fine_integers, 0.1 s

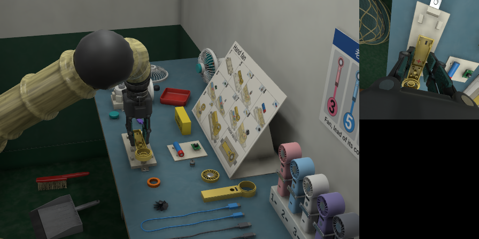R 605 -241 66, 0 1 -100, 92 -39 0, 31. Base. Camera -120 -1375 929, 53 68 -51, 79 -61 2
60501,-24118,6595,-26111,-17324,-147,3095,0,0,0

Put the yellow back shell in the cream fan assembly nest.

61604,-21831,5368,-26116,-17336,-127,28,17,0,4
